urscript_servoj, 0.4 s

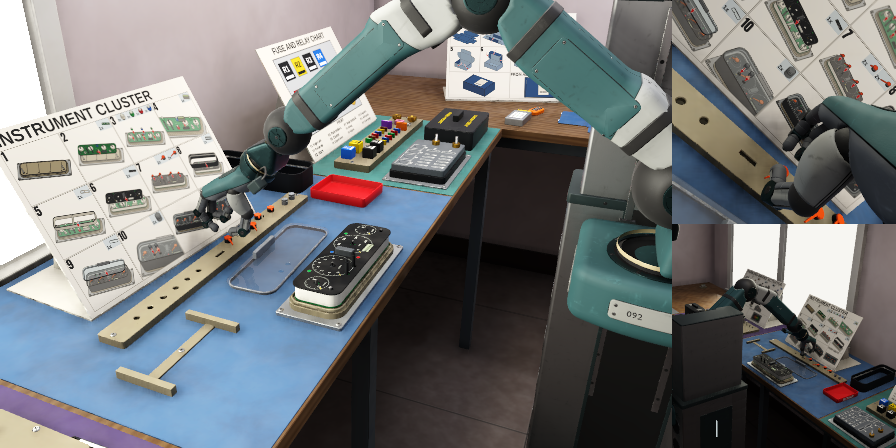R joints 89 44 88 7 0, 92 -678 36, 0 -7 -100, 3 -100 7, 11, tips 17 29 106, 18 65 108, 6 44 75. Torso joints 506. Base. Camera 887 -103 514, -82 -37 -43, -41 91 -1
servoj([1.5476, 0.7670, 1.5361, 0.1263, -0.0032])
rq_move(227)
set_thumb([0.017, 0.029, 0.106])
set_index([0.018, 0.065, 0.108])
set_middle([0.006, 0.044, 0.075])
set_torso([0.506])
set_base([0.000, 0.000, 0.0000])

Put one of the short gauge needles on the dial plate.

set_thumb([0.017, 0.028, 0.106])
set_index([0.017, 0.065, 0.107])
set_middle([0.006, 0.044, 0.074])
set_base([-0.076, 0.000, 0.0000])
